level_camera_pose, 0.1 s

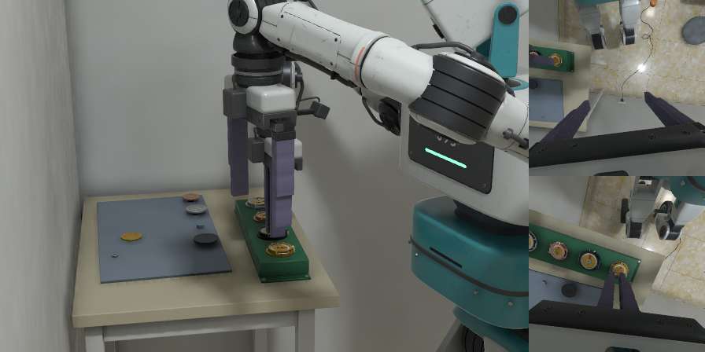R 14 540 1390, -1 100 0, 33 1 -94, 11. L -10 401 1130, 0 100 0, 42 0 -91, 128. Base. Camera 1414, 0 31 95, 100 1 0
R503635598499600500533501406011 L498600532500600500542500409128 B500500500

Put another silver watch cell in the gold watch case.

R506635597500600500533500406009
